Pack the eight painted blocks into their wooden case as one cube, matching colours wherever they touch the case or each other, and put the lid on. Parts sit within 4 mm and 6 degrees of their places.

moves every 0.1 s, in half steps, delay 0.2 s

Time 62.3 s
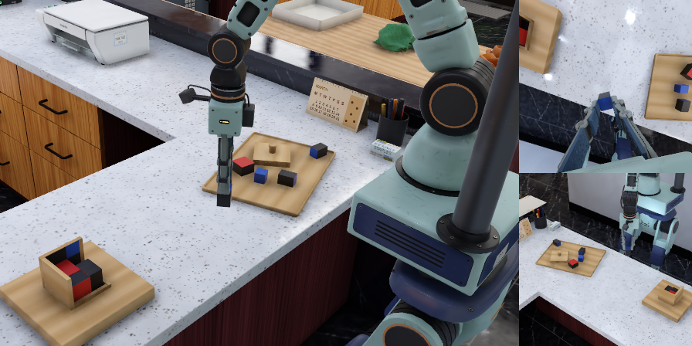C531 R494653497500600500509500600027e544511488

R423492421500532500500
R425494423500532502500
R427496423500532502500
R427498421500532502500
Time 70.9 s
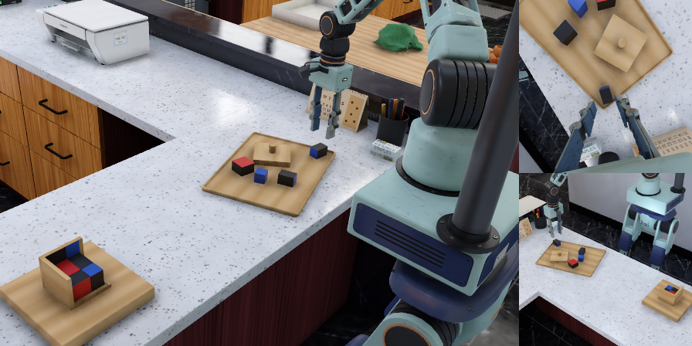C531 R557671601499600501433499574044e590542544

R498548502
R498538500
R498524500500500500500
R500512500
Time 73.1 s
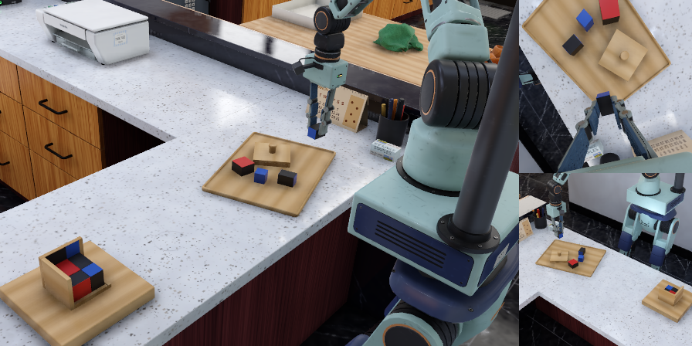C531 R550666595499600501432499573027e587536541

R433492416498498500500
R431492415500498500500
R433492416
R435492416498498500500
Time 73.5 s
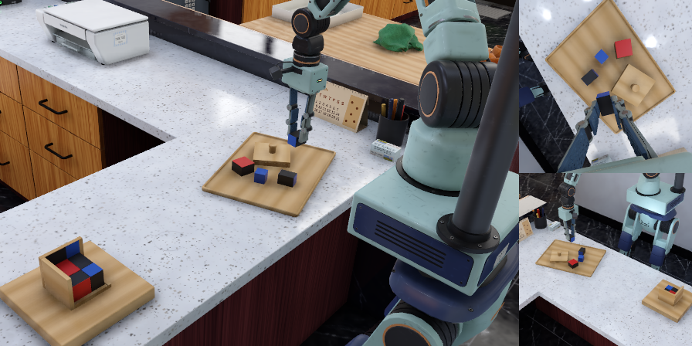C531 R536663576499600501431499572027e577528534

R435492418498496502500
R433492418
R431492415
R433492416500498500500
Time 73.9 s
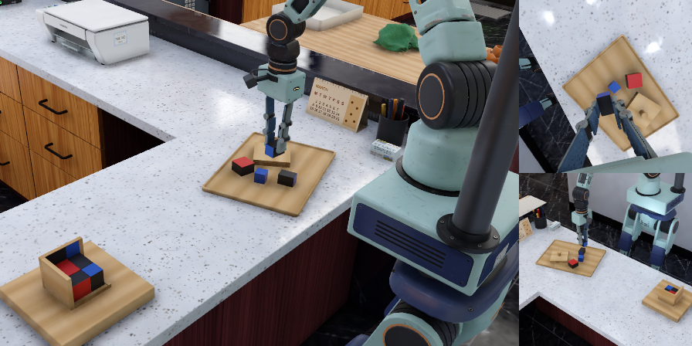C531 R522662558499600500430499571027e567523526

R433492418500496500500
R433492416
R433492416498498500500
R433490416
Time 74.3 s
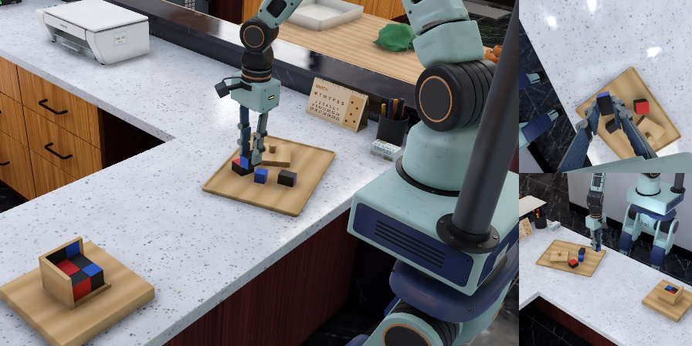C531 R507660539499600501428499570027e557520518

R431490415500498500500e461502470
R431492415500496502500e461506470
R433494416
R433496416498498502500
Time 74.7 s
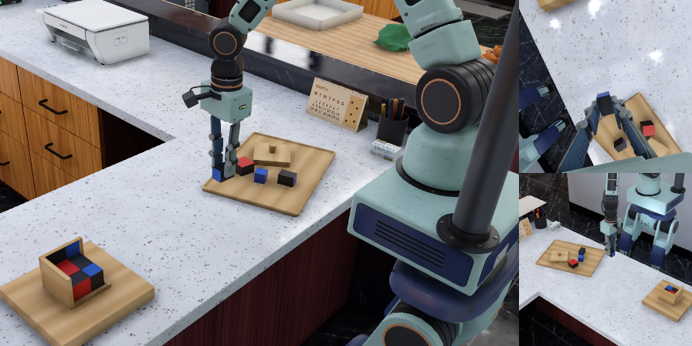C531 R492658520500600500428500569027e547520510

R433496416498498500500
R433496416
R433498416500498502500
R432500413500496502500
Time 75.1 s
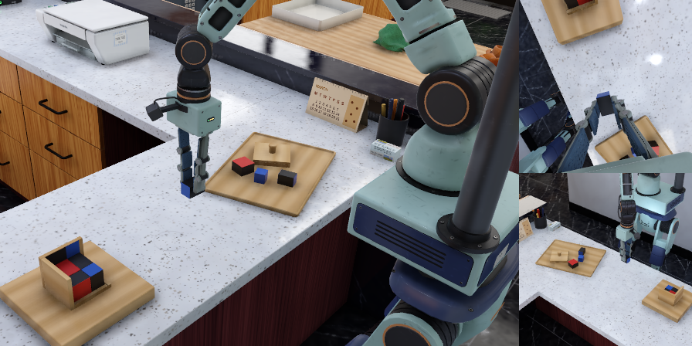C531 R478657501500600499426500567027e537522503

R431500415
R433502416
R435502416500498502500
R433502416
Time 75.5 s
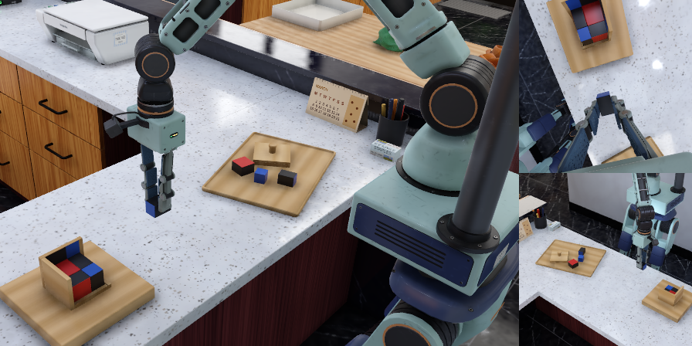C531 R463657482500600499425500566027e527527494

R433502416500498502500
R433502416
R435500418
R444502431
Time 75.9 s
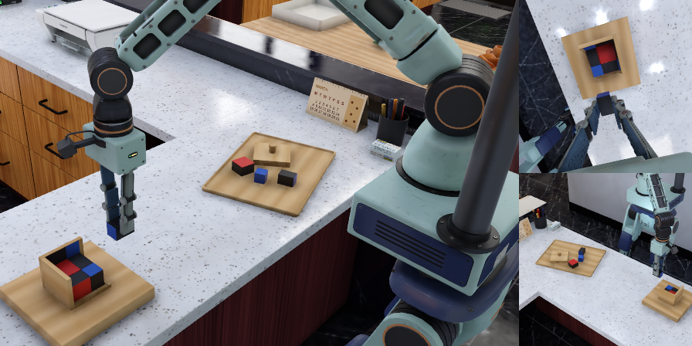C531 R449657464500600499424500565027e517535483

R459502448
R477500470
hold
R498500498
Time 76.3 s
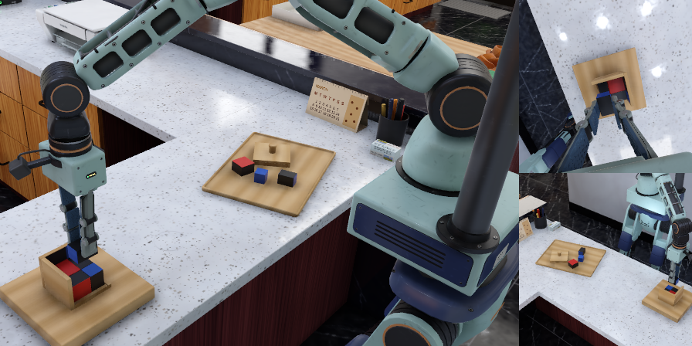C531 R437658448500600499424500565027e510544474

hold
R500500500500498498500
hold
R500500500500500500500
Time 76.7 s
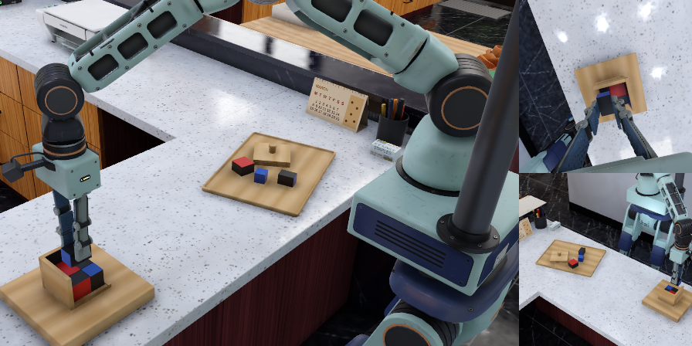C531 R436657447499600499424500565027e509545473

R500508500
R498518498502500500500
R498530496
R497538494
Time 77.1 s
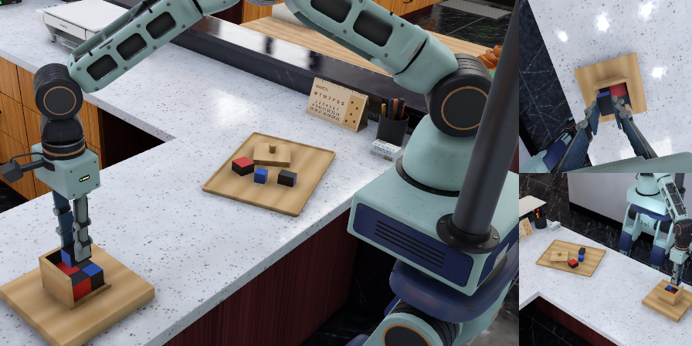C531 R436657447499600499424500564027e509546473

R496536496
R496526496
R498516498
R500510498
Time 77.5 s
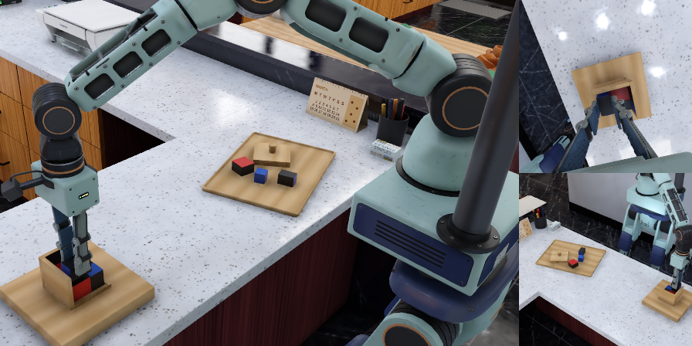C531 R435665446500600500423500564027e506551471

hold
R500500500
hold
hold
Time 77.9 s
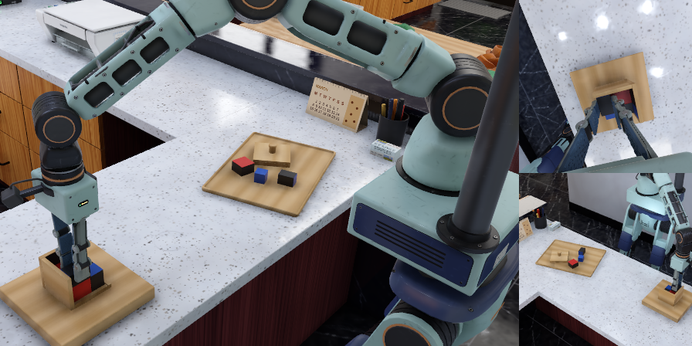C531 R435668445499600500423500564027e506552471

R500500500500500498526
hold
hold
hold
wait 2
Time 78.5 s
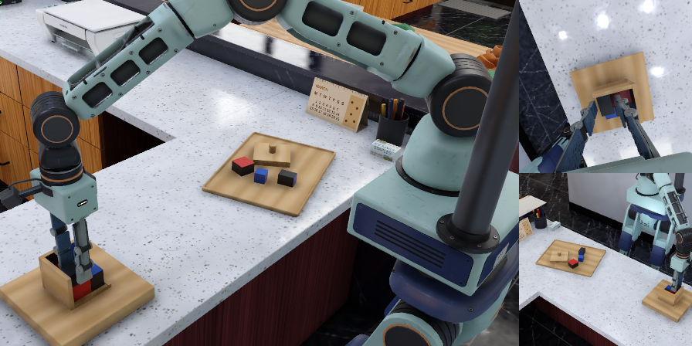C531 R435668445500600500423500564047e505553470

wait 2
R500478502
R503458508
R517460532
R533480557
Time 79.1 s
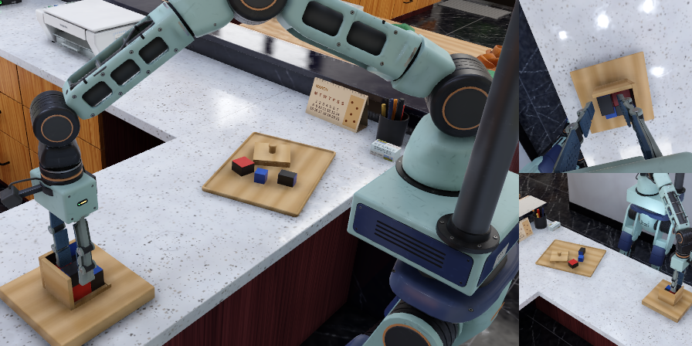C531 R435666445500600500423500564053e506552471

R543496580
R550504593500502500500
R553508597500504500500
R554508595498504500500
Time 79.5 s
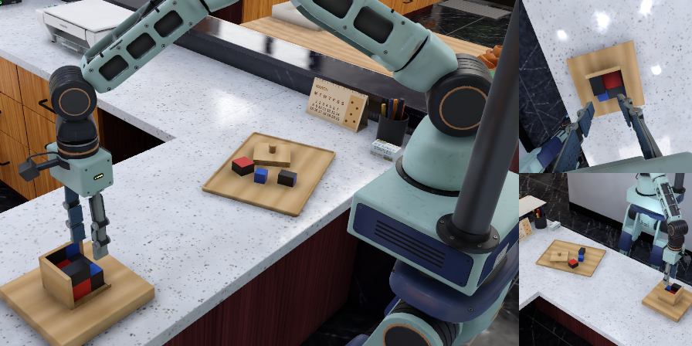C531 R441661456500600500423500564053e511543478

R553508597500504500500
R553508599500506498500e535482559
R552508595500506498500
R553508597
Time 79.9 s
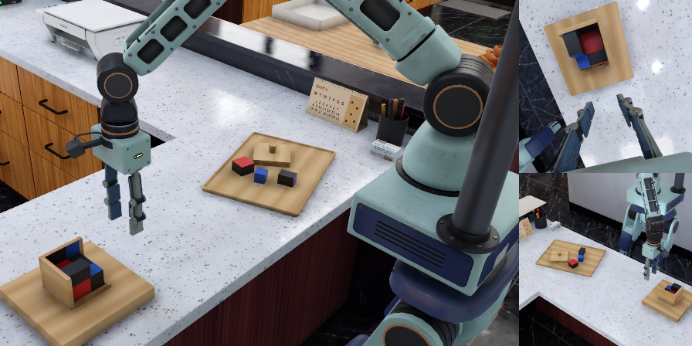C531 R452663478499600500426499567053e519536490

R554508595500504500500
R554508595500506500500
R551508597
R553508597500504498500
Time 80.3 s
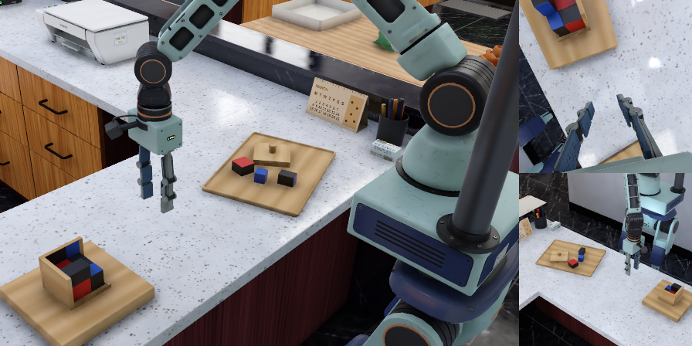C531 R464664499499600500428500569053e527533502

R554510595500506498500
R553510597500506500500
R553508597500504500500
R553508597500504500500
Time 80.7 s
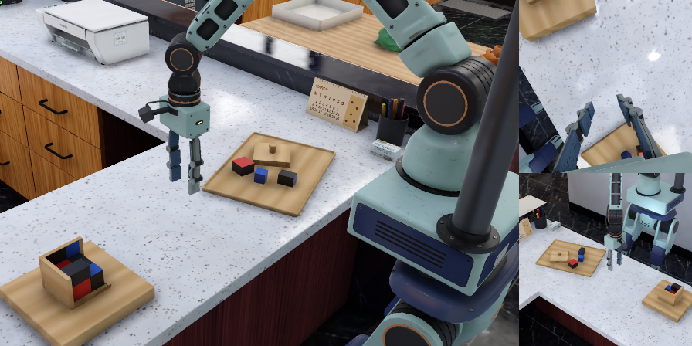C531 R475666521499600500431500572053e535532513

R554508595500506500500
R554508595
R552508595502504500500
R551508597502506500500
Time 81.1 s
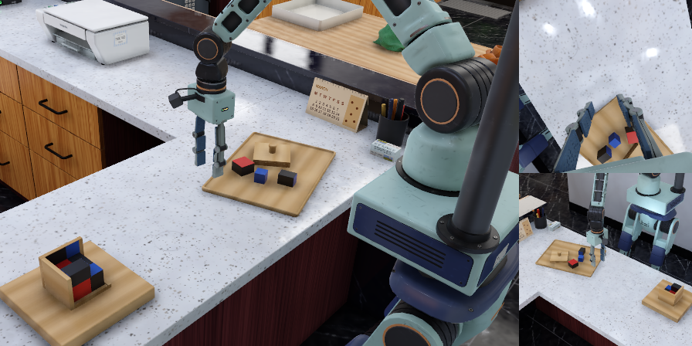C531 R487668542499600499433500575053e544534523

R553508597
R552510591500502498500
R540506572
R526504549
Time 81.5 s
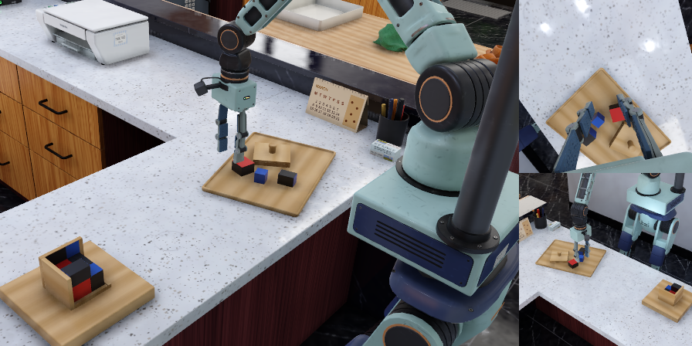C531 R498670563499600500436499577053e553538532

R514502525
hold
hold
hold
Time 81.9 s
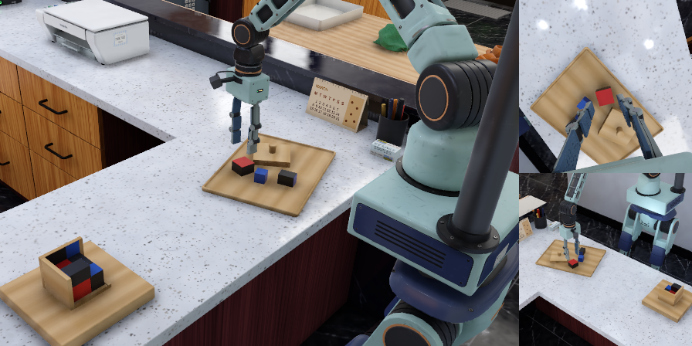C531 R505671575499600499436500577053e557542537

hold
R500520498
R500540496
R500550496
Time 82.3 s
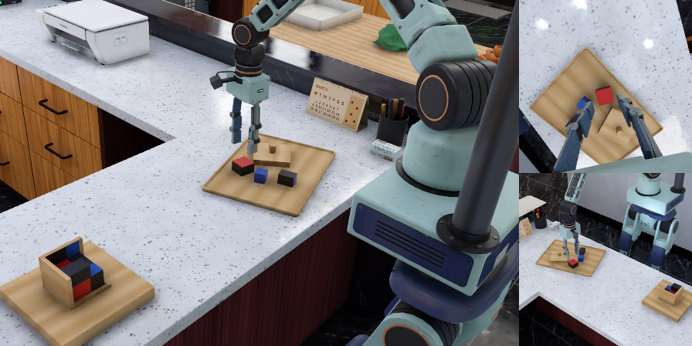C531 R505671575500600500436500577053e557542537

R500546498
R502536500
R502524500
R500512500
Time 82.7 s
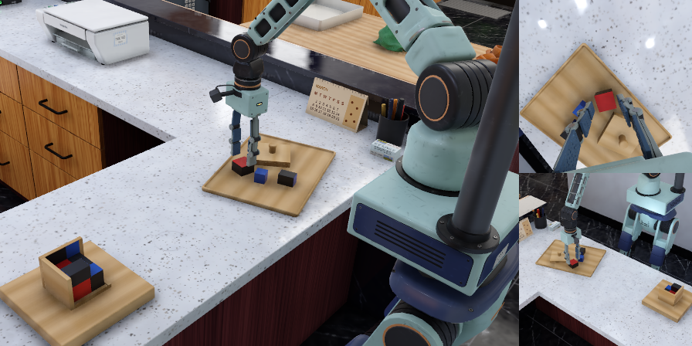C531 R505680574500600500436500577053e555547539

hold
hold
hold
R500500500500500502479
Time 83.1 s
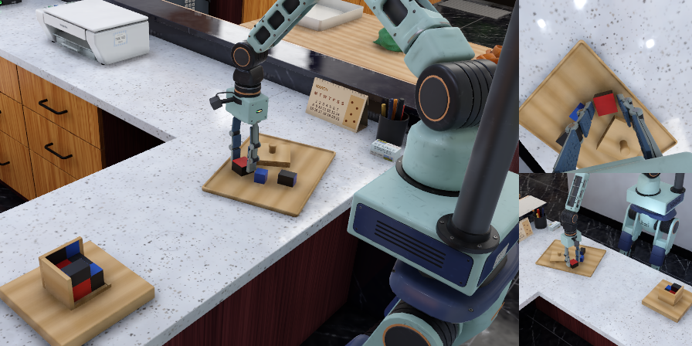C531 R505684574500600500436500577053e554550540

hold
hold
hold
hold
hold
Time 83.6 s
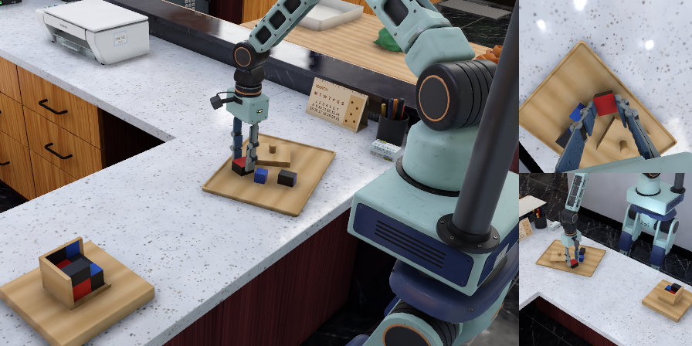C531 R505684574499600500436499577041e554549540

R500488500
R500464500
R496438496
R493418487
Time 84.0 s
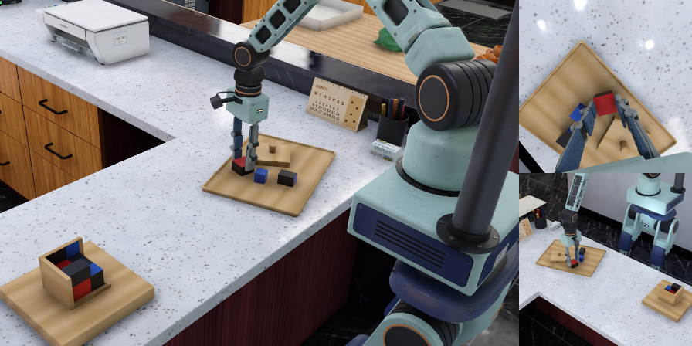C531 R505683574499600500436499577041e555549540

R481424466500504498500
R463448440500510498500
R449472419498518498500
R446484411498526500500
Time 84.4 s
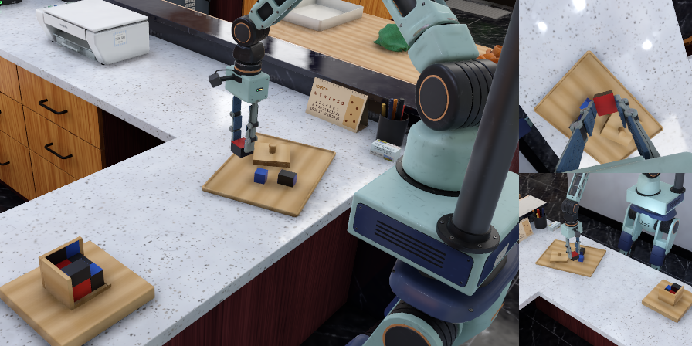C531 R503667571498600500437499578041e557538534

R444488409500532500500
R446488411500536500500
R446488413498536500500
R446488411498536502500
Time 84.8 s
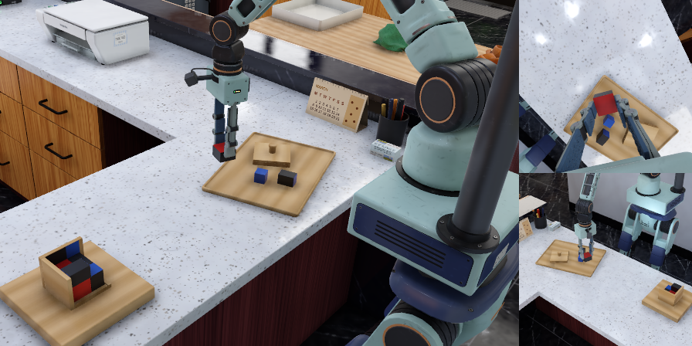C531 R492663552499600500452499588041e548531524

R446488411500536502500
R446486411500538500500
R448488411498536500500e464494451
R446490411498536500500e466498451
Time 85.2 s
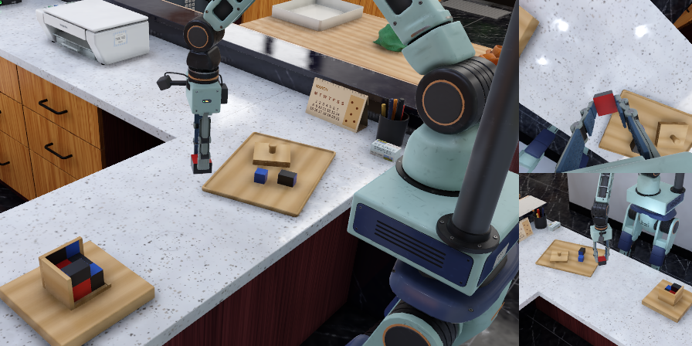C531 R480660532499600500479500598041e539528512

R444490411500538500500e465500447
R444490409500538500500
R446492409500536500500
R448494411500536502500
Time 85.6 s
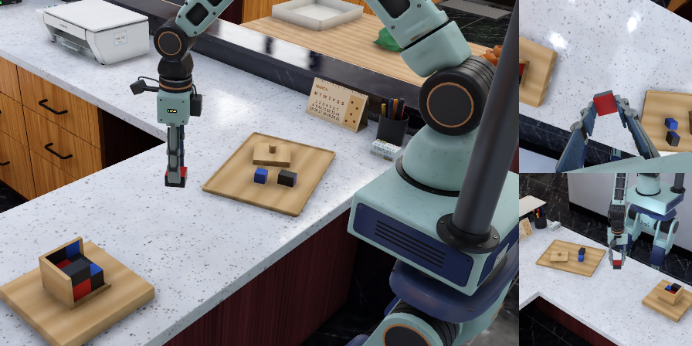C531 R468657513499600499506501600041e531527500

R446496411500538502500
R446498409500536500500
R446500411500536500500
R446502409500536502500
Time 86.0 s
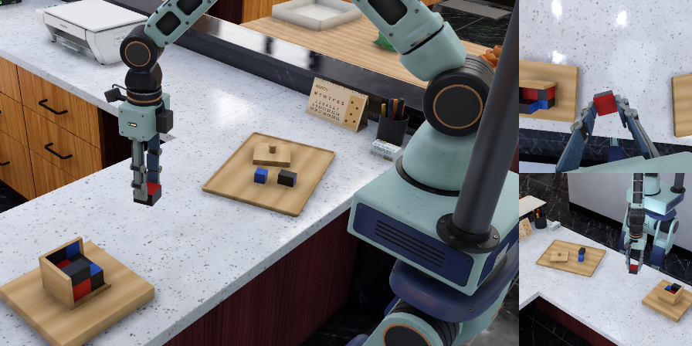C531 R457656493499600499534501594041e523529487

R446500411500532502500
R446502411500526500500
R453502421500518500500
R465502441500508502500
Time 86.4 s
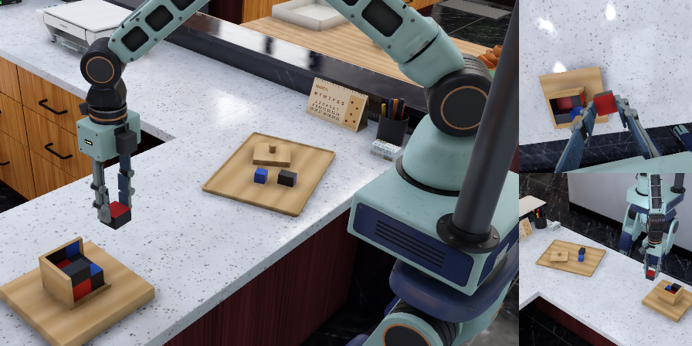C531 R445656473499600500558501582041e516534474

R479500468
R491500487
hold
hold
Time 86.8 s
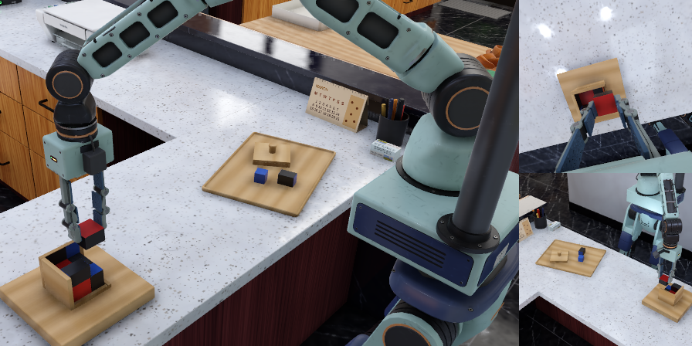C531 R437657460499600500564501577041e511540466

hold
R500512504
R497526506
R493536505
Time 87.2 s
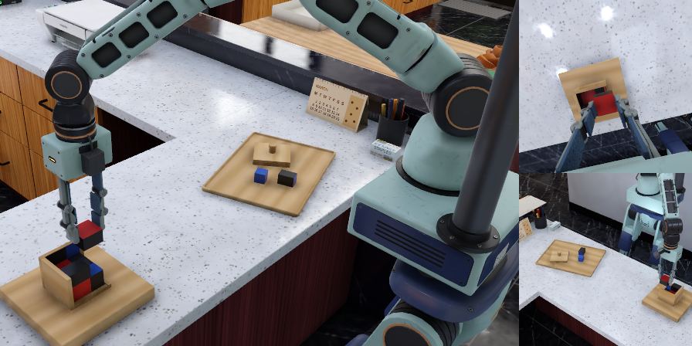C531 R437657459499600499564501577041e511540466

R492534503
R492528501
R490520497
R487512489
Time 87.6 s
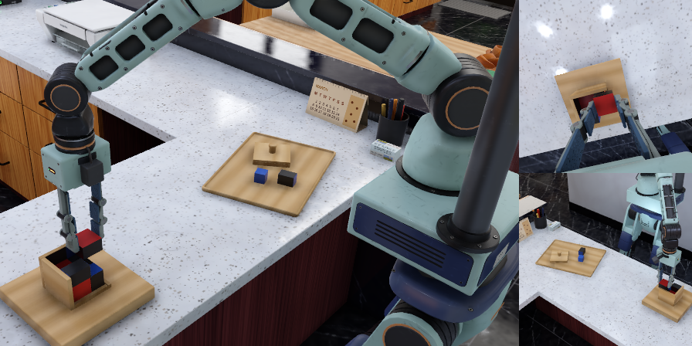C531 R436663460499600499564501577041e509545466

R486506481
R484502478
R486504481
R491504487
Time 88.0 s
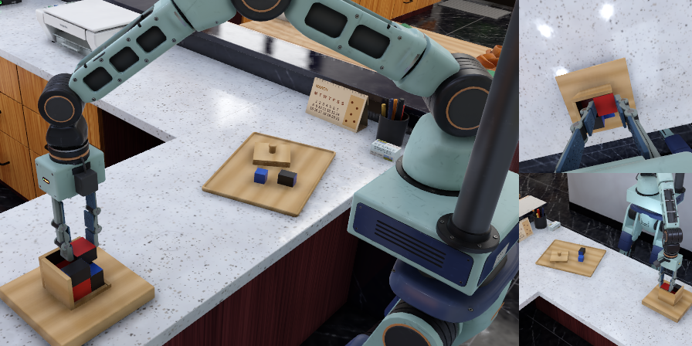C531 R433666458499600499564501577041e507549465

R495502493
hold
hold
R500500500500502500510
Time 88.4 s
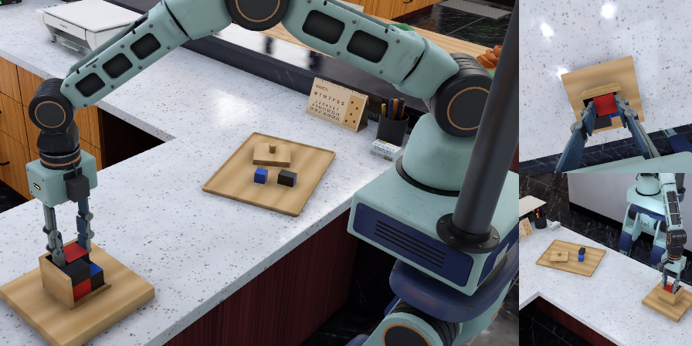C531 R431667455499600499564501577041e506551463

R500500500500502500505
R500500500500500500500
hold
hold
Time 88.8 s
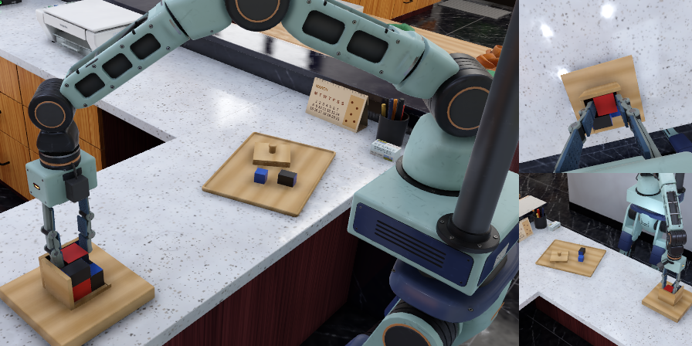C531 R431667455499600499565501576046e506552463

hold
R502480502
R505460507
R524462524500498500500
R544480544500494500500
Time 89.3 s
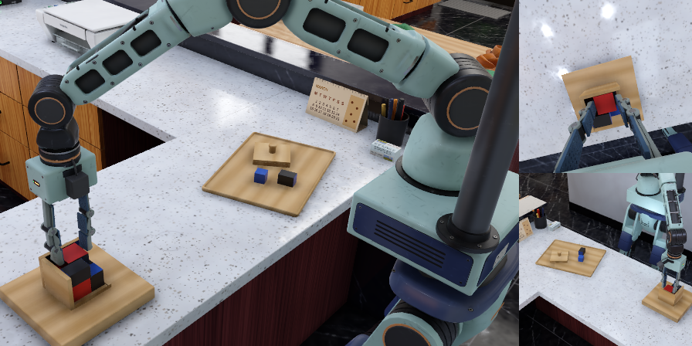C531 R431664455499600499564501577046e506550463

R558496564500484500500
R568504572500476498500
R566506570500470498500
R564508566500464498500
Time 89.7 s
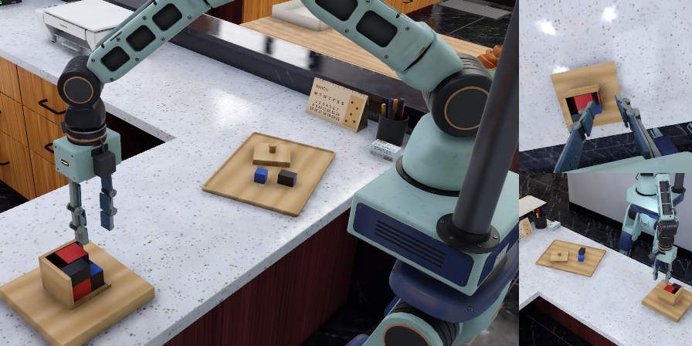C531 R441661466498600500558501582046e512540469

R561506562500462500500
R559506562500462500500
R559506562500464498500
R561508562500464498500
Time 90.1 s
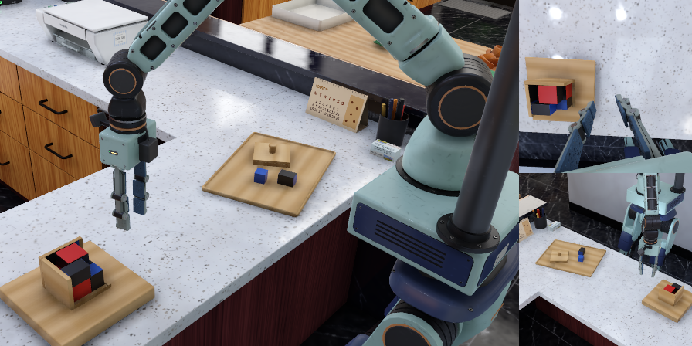C531 R455662480498600499534501594046e518532479

R557506561500464498500
R559506562500464498500
R559506562500464500500
R559506562500464500500
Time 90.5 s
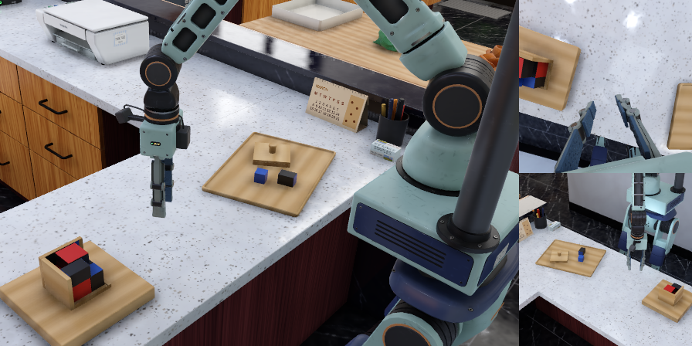C531 R467663494499600499507501600046e525528490

R559506562500464500500
R559506560500464498500
R561506562502464498500
R559506562502464500500e542498550
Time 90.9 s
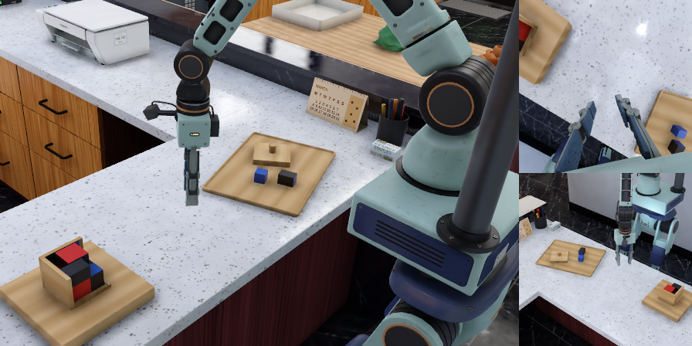C531 R480665508498600499479500598046e533525500

R559508562500464500500e545500552
R559508562500464500500
R557506559500464498500
R559506560500464498500
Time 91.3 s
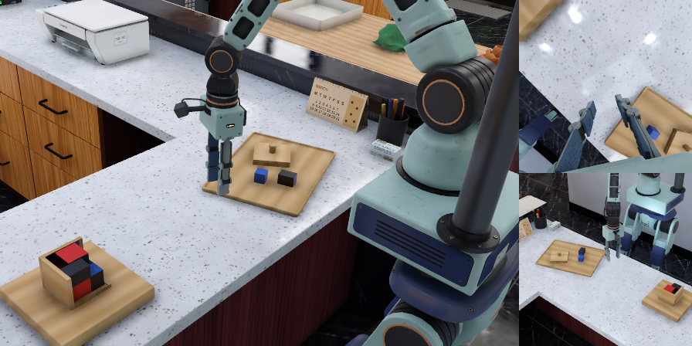C531 R493666521498600500453499588046e542524511

R561506562500464498500
R561506562500464500500
R559508560500464500500
R559508562500462500500
